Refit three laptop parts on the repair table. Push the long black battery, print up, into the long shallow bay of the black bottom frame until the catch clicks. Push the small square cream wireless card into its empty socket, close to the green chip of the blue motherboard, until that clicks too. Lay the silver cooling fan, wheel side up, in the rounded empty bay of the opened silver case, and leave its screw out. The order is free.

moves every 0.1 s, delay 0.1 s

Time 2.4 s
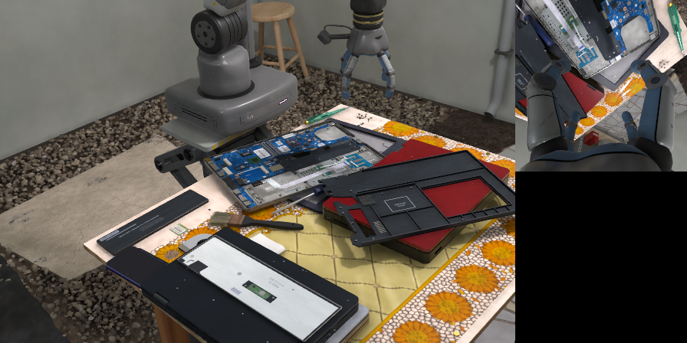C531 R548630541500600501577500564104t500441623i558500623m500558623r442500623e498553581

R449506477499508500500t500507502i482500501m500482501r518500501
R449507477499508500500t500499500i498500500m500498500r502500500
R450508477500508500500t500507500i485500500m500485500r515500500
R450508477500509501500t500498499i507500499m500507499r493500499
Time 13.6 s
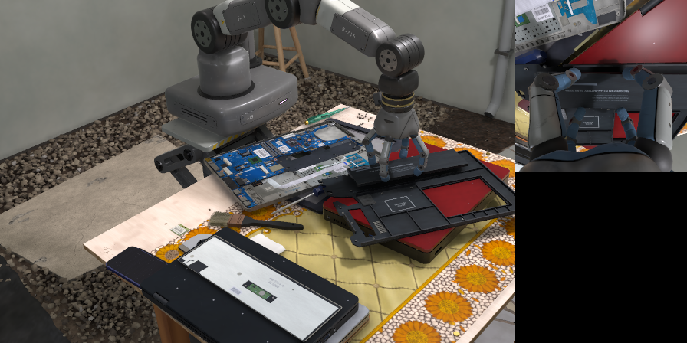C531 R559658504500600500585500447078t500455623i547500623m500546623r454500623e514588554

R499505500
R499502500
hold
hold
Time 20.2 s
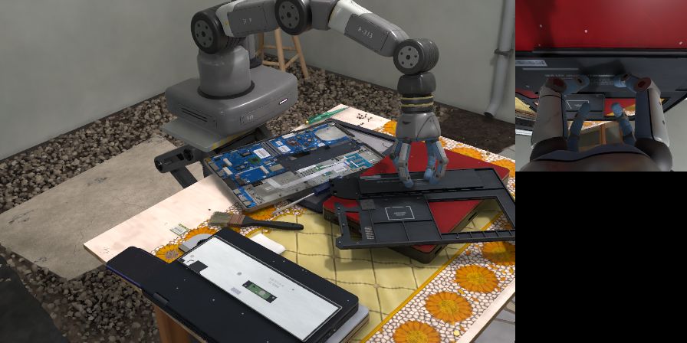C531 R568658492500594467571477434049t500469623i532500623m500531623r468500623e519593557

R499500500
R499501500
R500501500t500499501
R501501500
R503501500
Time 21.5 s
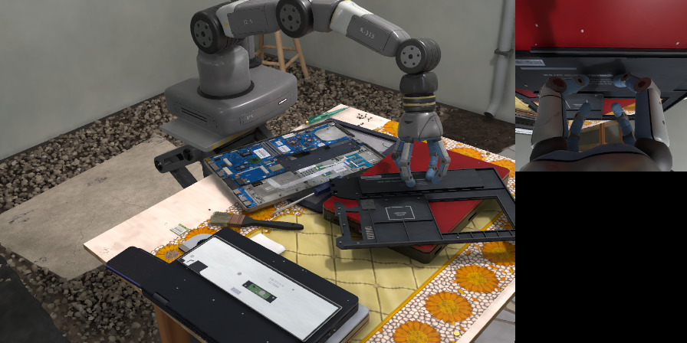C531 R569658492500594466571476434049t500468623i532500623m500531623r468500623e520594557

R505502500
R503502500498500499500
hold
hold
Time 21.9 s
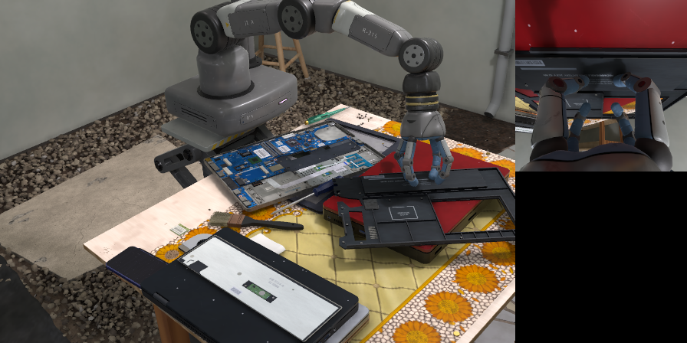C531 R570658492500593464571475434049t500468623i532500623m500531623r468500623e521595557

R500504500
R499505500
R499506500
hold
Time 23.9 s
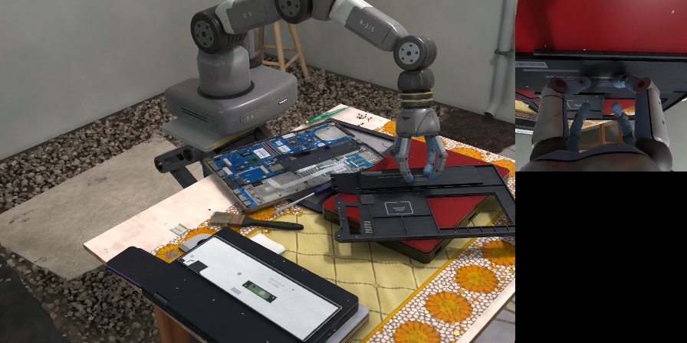C531 R569658497500594465571475434046t500471623i530500623m500531623r468500623e519587560

R495504515
R495503512t500489502i505500501
R496503509501500500500t500488502
R497500505
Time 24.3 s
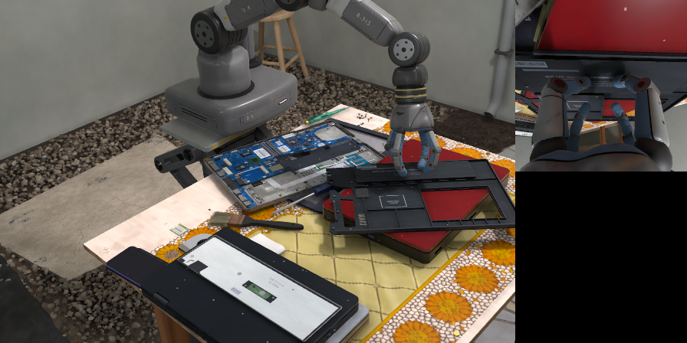C531 R567658502500594467571476434047t500471623i531500623m500531623r468500623e518581563

R498497503502500500500t500488502
R498494502503500500500i504500501
R496492501505501500500t500494501i499500500
R493490502509501500500t500503500i497500500
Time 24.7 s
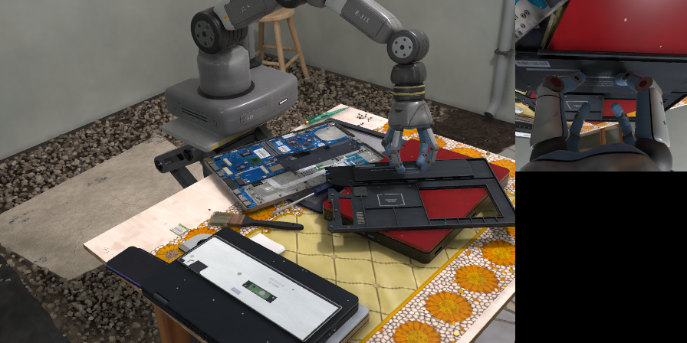C531 R566657504500595470571479433057t500460624i535500624m500531623r468500623e517580563

R490492505513500500500t500508499i497500499
R488493506515500499500t500508499
R489493505515500499500t500505499
R491494504512500500500
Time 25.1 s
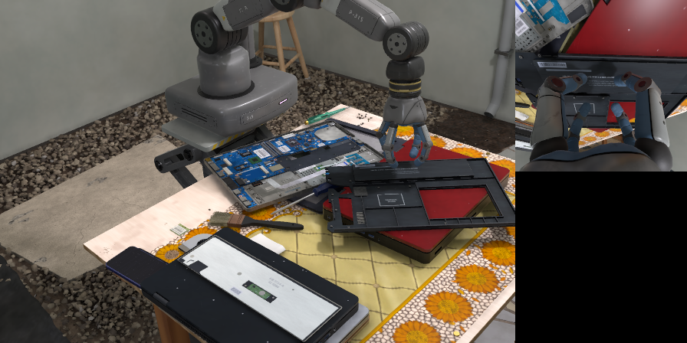C531 R563654506500599487571491430052t500466624i532500623m500531623r468500623e515581560

R494496503508500500500
R497497503
R498498501501500500500
hold
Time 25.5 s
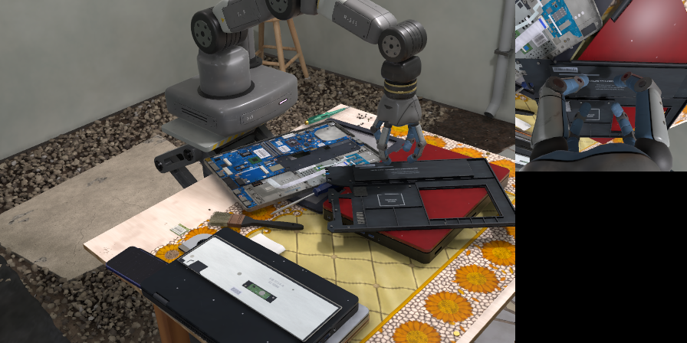C531 R561652508500600500571500429050t500468623i532500623m500531623r468500623e514584557

hold
R499500500t500495500i506500500m500507500r494500500
R500501500t500483500i518500500m500519500r482500500
R501502500t500482500i518500500m500519500r482500500
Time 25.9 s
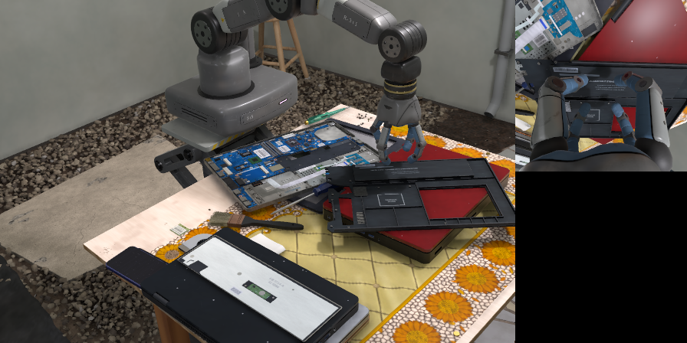C531 R561653507500600500571500429056t500465623i535500623m500534623r466500623e514584557

R502503500500501500500
R502504500m500506500
R502504501500501500500
R502504501
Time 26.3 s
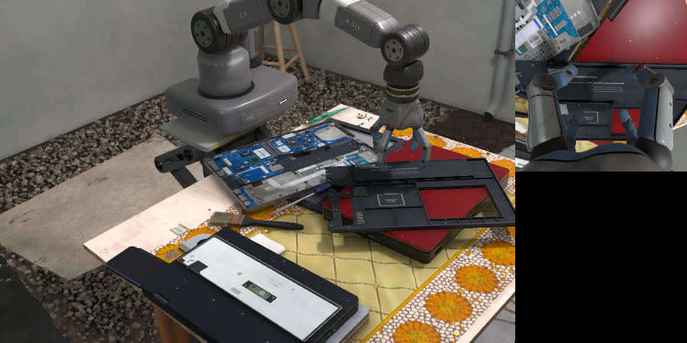C531 R562654507500600500570500429088t500449623i550500623m500550623r450500623e515586556

R502504500500501500500
R502504500
R502504500
R502504500
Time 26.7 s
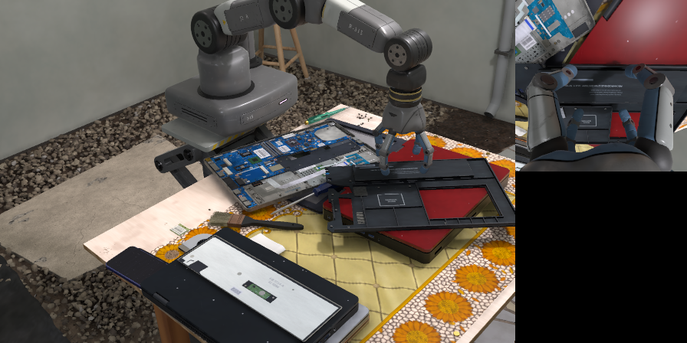C531 R563657507500600500569500428088t500449623i551500623m500551623r450500623e516589556

R502503501
R501503501
R499503500
R498503500
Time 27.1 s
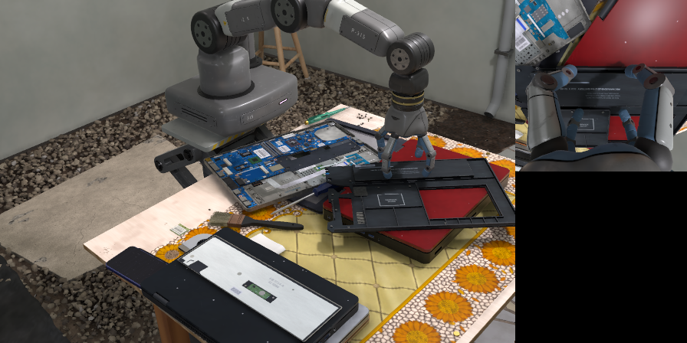C531 R564659508500600500569500428088t500449623i551500623m500551623r450500623e517591556

R498502500
R499502500
hold
R499500500
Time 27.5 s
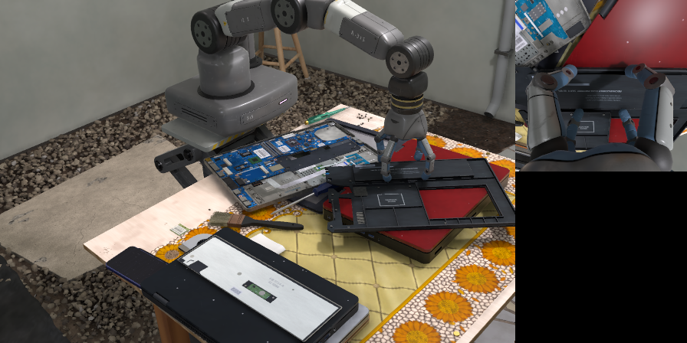C531 R564660507500600500569500428088t500449623i551500623m500551623r450500623e517591555

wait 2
Rt500506500i494500500m500495500r505500500
hold
Rm500495500
Ri494500501m500495500r505500500
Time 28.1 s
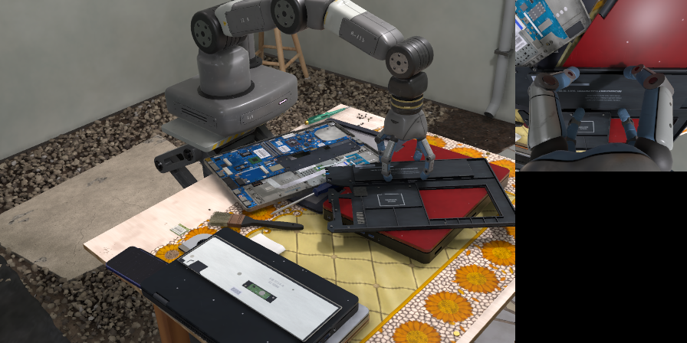C531 R564660507500600500569500428081t500453623i548500623m500548623r452500623e517591555

Rt500502500i494500501r505500500
R499500501t500504500i495500500m500500499r500500499
Rt500504500i499500500m500501500r499500500
Rt500505500
Rt500501500
Rt500505499i492500499m500491499r509500499
Rt500511498i483500498m500482498r518500498
Rt500516497i477500496m500476496r524500496
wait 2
R499499500
R499497500
R499496500
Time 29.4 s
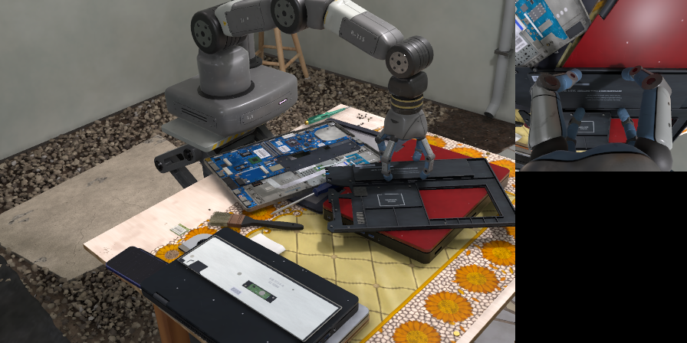C531 R564660507500600500569500428078t500456623i546500623m500547623r453500623e517591555

R499495500
R499494501
R499494501
R499495500
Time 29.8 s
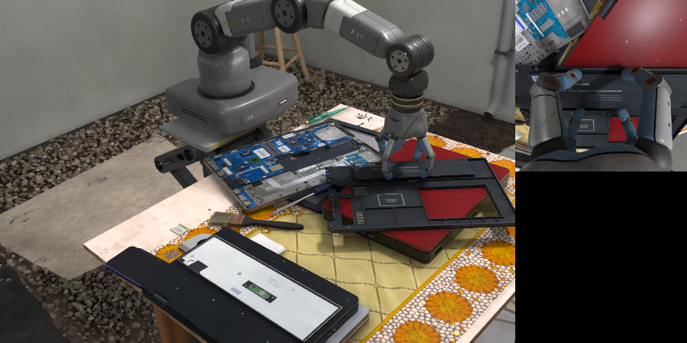C531 R564659507499600500569500428078t500456623i546500623m500547623r453500623e517591556

hold
hold
R499498501500500499500
hold
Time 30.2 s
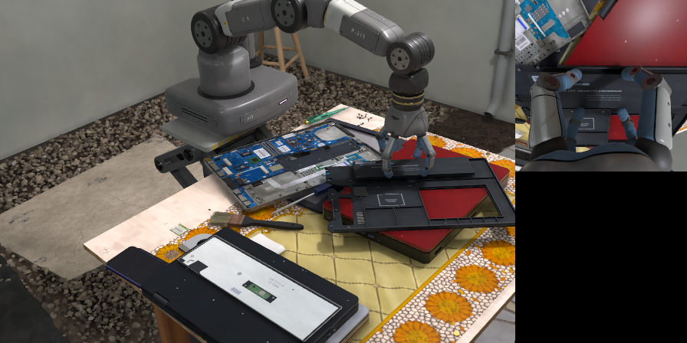C531 R564658507499600500569500428078t500456623i546500623m500547623r453500623e517591556

hold
R500497500500501500500
hold
R501499500
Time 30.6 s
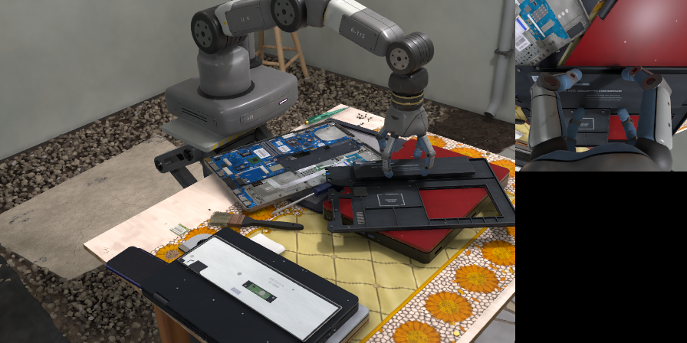C531 R564658507500600500569500427078t500456623i546500623m500547623r453500623e517591556

R501500500
R501500500
R500501501
R499502501
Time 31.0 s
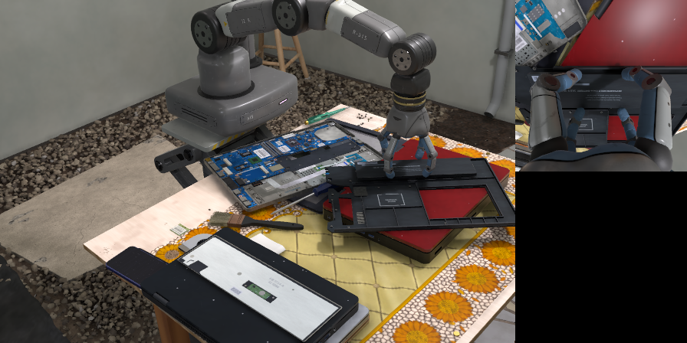C531 R565659507500600500569500427078t500456623i546500623m500547623r453500623e518592555

R498502500
R498501500
hold
hold
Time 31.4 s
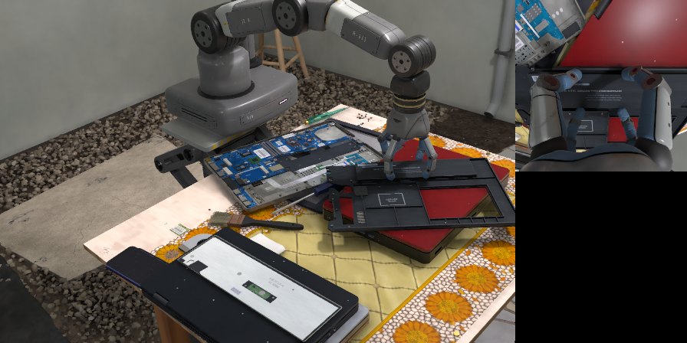C531 R565660507500600500569500427078t500456623i546500623m500547623r453500623e518593555

Rt500514498i480500497m500479497r521500497
Rt500505499i490500499m500489499r511500499
Rt500495500i502500500m500501500r499500500
Rt500492500i506500500m500505500r495500500
Rt500491500i507500500r494500500
Rt500492500i507500500r494500500
Rt500497500i503500500r497500500
Rt500500499r499500500
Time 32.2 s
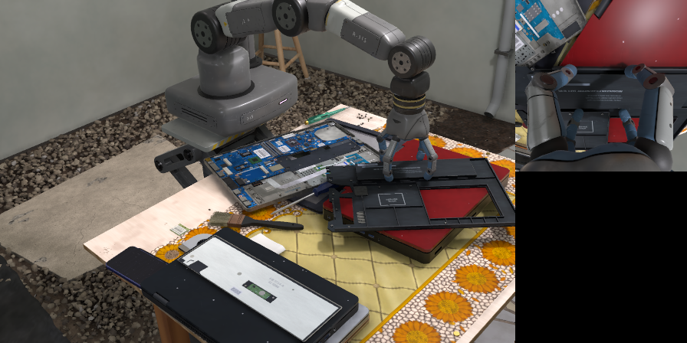C531 R565660507500600500569500427091t500447623i551500623m500552623r448500623e518593555

Rt500502500r501500500
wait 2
R499498500
R499496500
R499493501
R499491501
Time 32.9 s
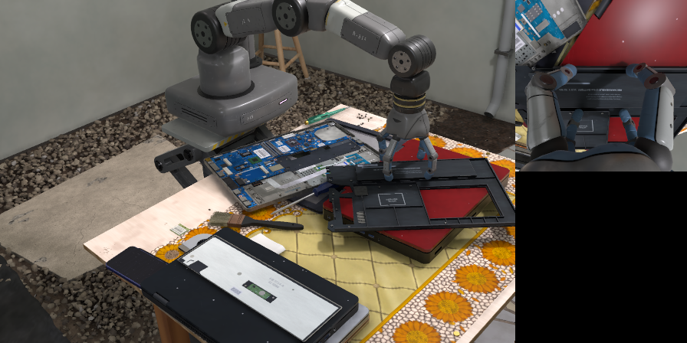C531 R565659507500600500569500427090t500448623i552500623m500552623r448500623e518593555

R499490500i499500500
R499491500
hold
hold
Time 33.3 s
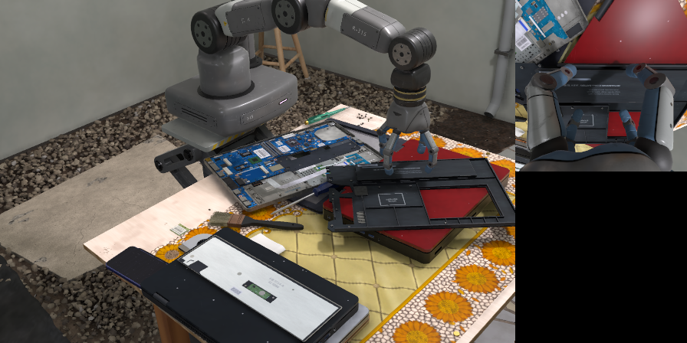C531 R565656507500600500569500427090t500448623i552500623m500552623r448500623e517591556

hold
Rt500511500i488500500m500488500r512500500
Rt500512500
Ri488500500m500488500r512500500
Rt500507500i488500500m500488500r512500500
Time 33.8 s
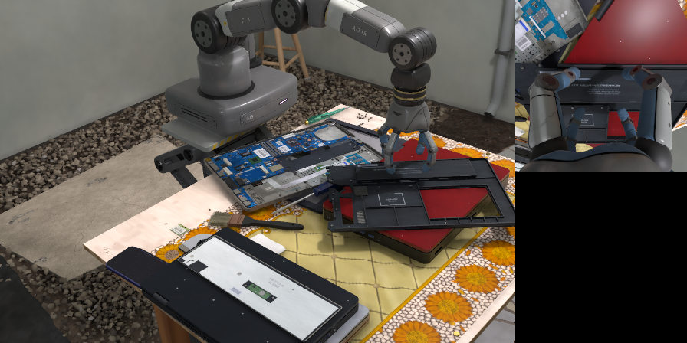C531 R565656507500600500569500427075t500456623i544500623m500545623r456500623e517591556

Rt500504499i494500499m500494499r506500499
Rt500519495i474500492m500474492r526500492
Rt500505500i496500500m500496500r504500500
Ri500500501m500500501r500500501
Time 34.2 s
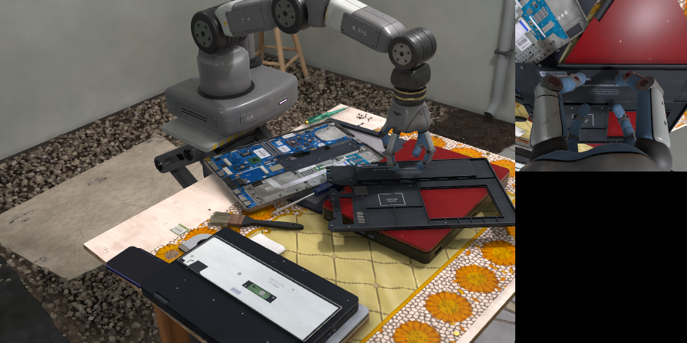C531 R565656507500600500569500427051t500466622i531500622m500531622r469500622e517591556

Rt500496502i508500503m500508503r492500503
hold
hold
hold
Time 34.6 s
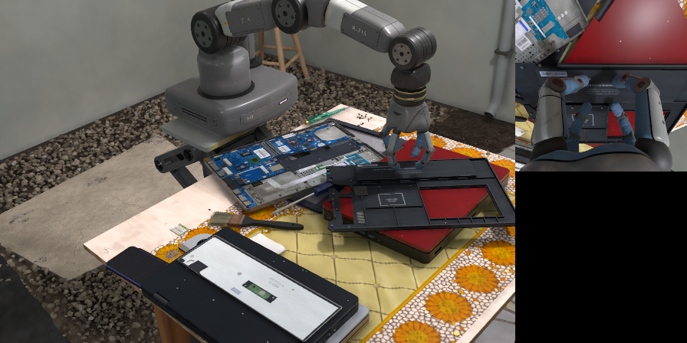C531 R565656507500600500569500427050t500468623i531500623m500531623r469500623e517591556

R499503500
R499508500
R499509500
R499507501
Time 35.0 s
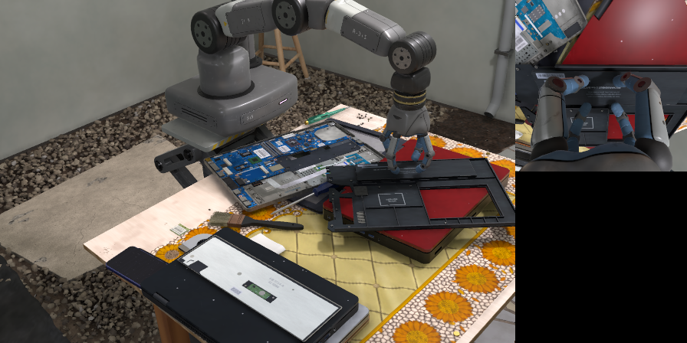C531 R565659507500600500569500427050t500468623i531500623m500532623r469500623e518592555

R499506501
R499505501
R499508500
R499509500
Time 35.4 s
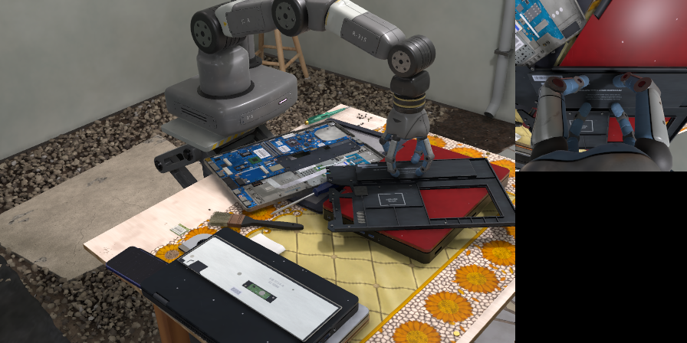C531 R565660507500600500569500427050t500468623i531500623m500532623r468500623e518593555

R499510500i501500501
Ri500500501m500499500r501500500
Rt500505499i493500498m500492498r507500498
Rt500509498i486500496m500486496r514500496
R499509500t500512496i482500494m500482494r517500494
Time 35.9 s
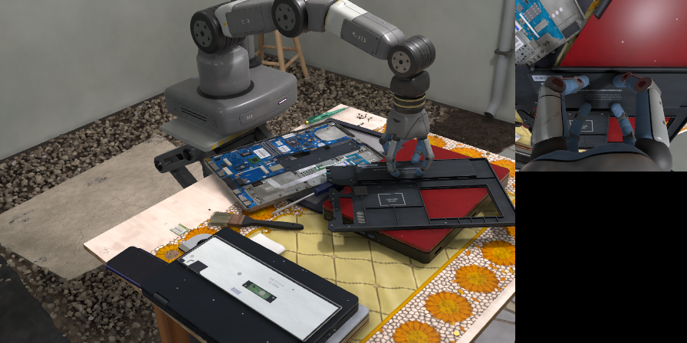C531 R565660507500600500569500427049t500468622i531500622m500531622r469500622e518593555

R500504499t500510498i489500497m500489497r511500497
R501499498t500496503i512500504m500511504r489500504
R500494498t500490504
R499491500t500488504
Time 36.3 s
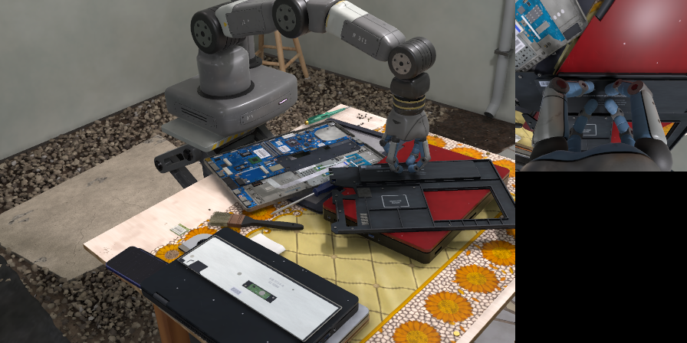C531 R565660508499600501569501427028t500477620i518500619m500518619r481500619e518593555

Ri506500501m500507501
Rt500499500m500503500
Rt500502499
Rt500497499i506500500m500506500r493500500
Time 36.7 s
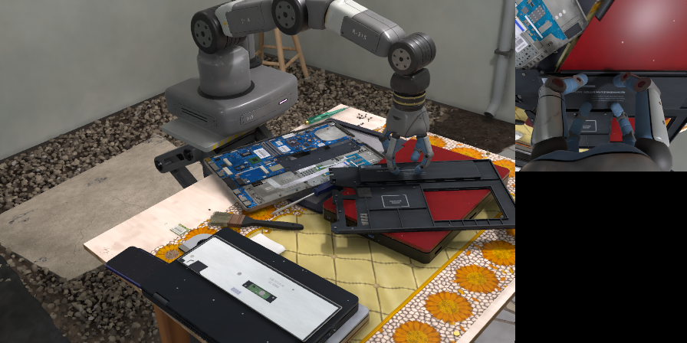C531 R565658508500600500569500427052t500466624i532500623m500532623r469500623e518592556

R498498499t500484500i518500500m500518500r482500500
R496497498t500483500i518500500m500518500r481500500
R496497497t500487500
R497497498
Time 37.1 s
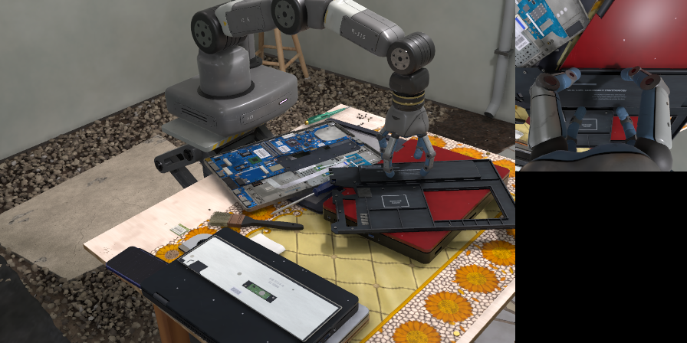C531 R564658507500600500569500427081t500452623i547500624m500547624r453500624e517592555

R498497499
R498498500
R498499500
hold
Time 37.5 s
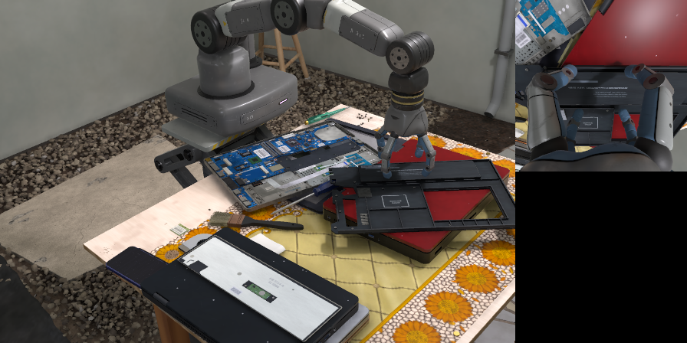C531 R564657506500600500569500427088t500449623i550500623m500550623r449500623e517592555

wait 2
R499500501
R499501501
R499502500
R499503500
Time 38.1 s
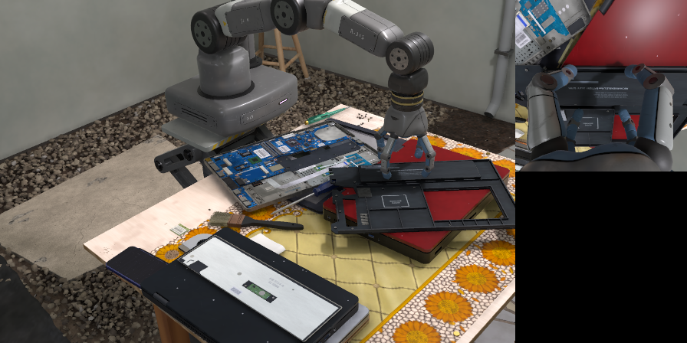C531 R564658506500600500569500427088t500449623i550500623m500550623r449500623e517592555

R499502500
R499502500
R499502500
hold
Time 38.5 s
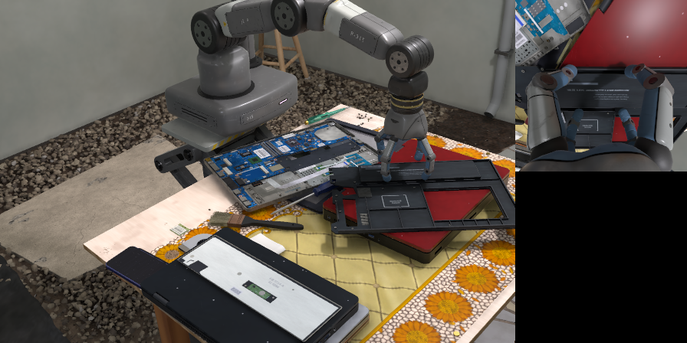C531 R564659506500600500569500427088t500449623i550500623m500550623r449500623e517593555

R499500501
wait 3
Ri501500500
hold
R499499501
hold
Ri501500500
hold
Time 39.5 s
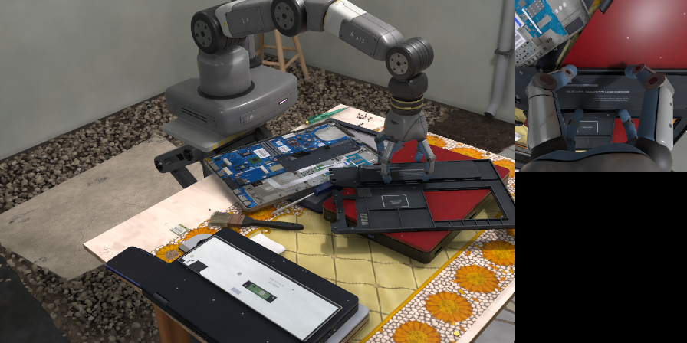C531 R564660506500600500569500427088t500449623i551500623m500551623r449500623e517592555

hold
Rt500505500i495500500m500495500r505500500
hold
Ri495500500m500495500r505500500
Rt500503500i495500500m500501500r505500500
Ri495500500m500501500r501500500
Rt500504500i495500500
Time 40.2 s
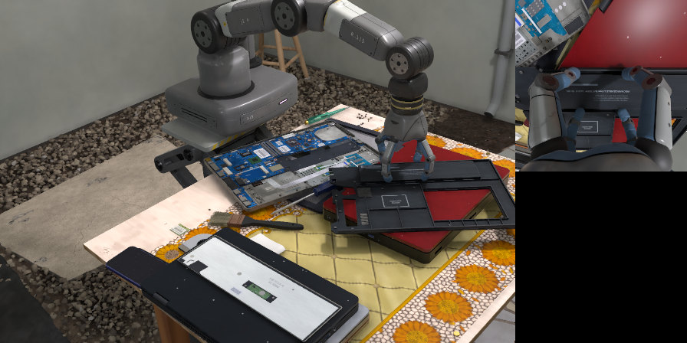C531 R564660506500600500569500427081t500454623i545500623m500549623r452500623e517592555

Rt500505500i495500500
Ri499500500
Rt500505500i501500500r501500500
Rt500501500i499500500m500499500
Rt500506499i491500499m500491500r509500500
Rt500512497i483500497m500482498r518500498
Rt500516496i477500495m500476496r524500496
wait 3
R499498500
R499497500
R499496500
R498495501
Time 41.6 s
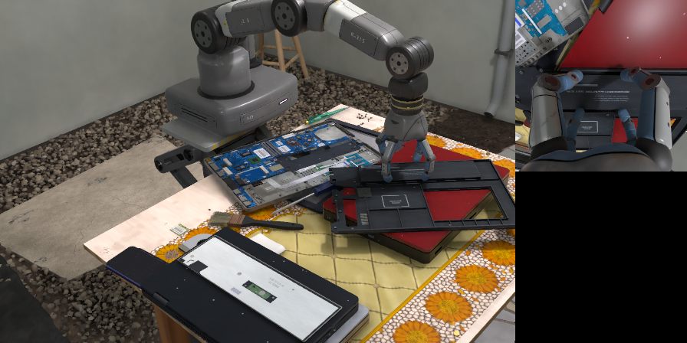C531 R564660506500600500569500427078t500458623i544500623m500549623r451500623e517592555

R499494501
R499494500
R499495500
hold
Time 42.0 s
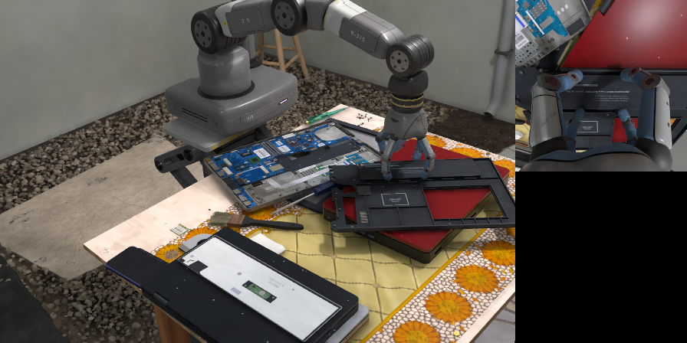C531 R564659506500600500569501427078t500458623i544500623m500549623r451500623e517592555

hold
hold
R499499500
R499501500
R499501500
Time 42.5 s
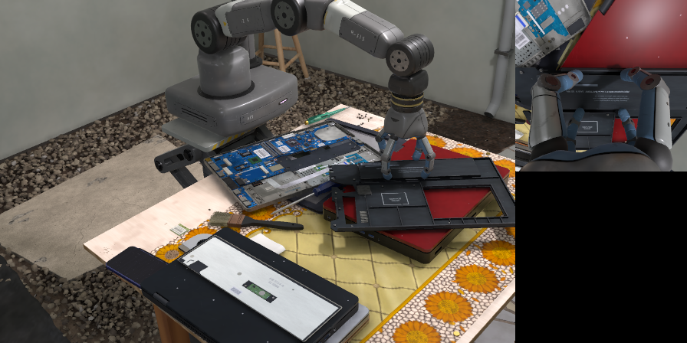C531 R564659506500600500569501427078t500458623i544500623m500549623r451500623e517592555

R499500500
R499500501
R499500501
hold
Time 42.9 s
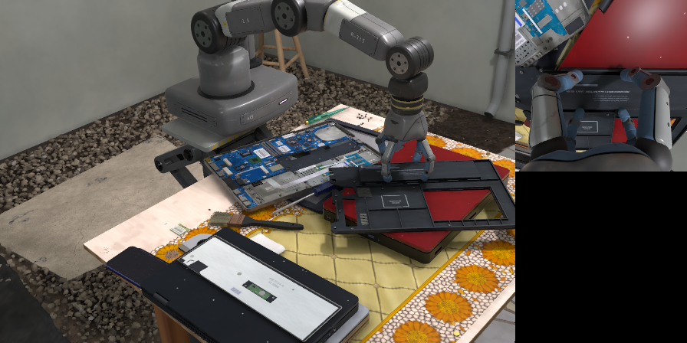C531 R564660506500600500569500427078t500458623i544500623m500549623r451500623e517592555

hold
Rt500513497i480500496m500479497r521500497
Rt500503500i492500500m500489500r511500500
Rt500492500i506500500m500501500r498500500
Rt500488500i511500500m500505500r494500500
Rt500486500i513500500m500506500r493500500
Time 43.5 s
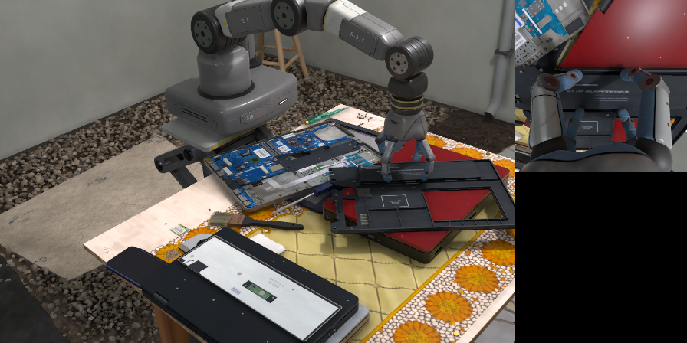C531 R564660506500600500569500427081t500455623i545500623m500549623r451500623e517592555

Rt500492500i511500500
Rt500498500i508500499m500502500r498500500
Ri501500500
Ri498500500
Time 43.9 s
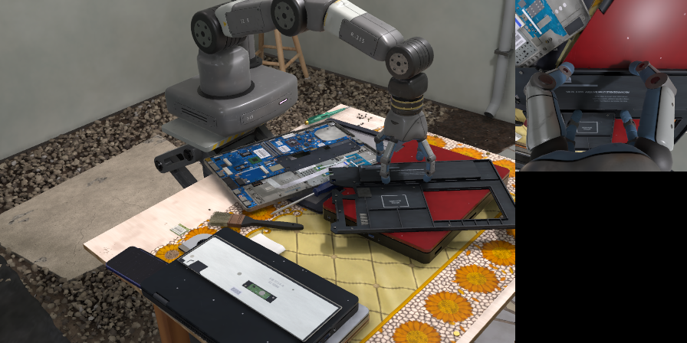C531 R564660506500600500569500427096t500445623i558500623m500555623r445500623e517592555

Ri497500500
hold
R499497500
R499494500
R499491500
R498485501
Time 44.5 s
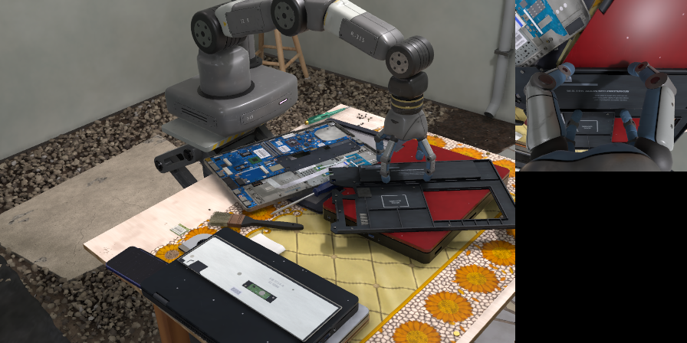C531 R564659506500600500569500427096t500445623i555500623m500555623r445500623e517592555

R497478502
R497476503
R497478503
R497485502
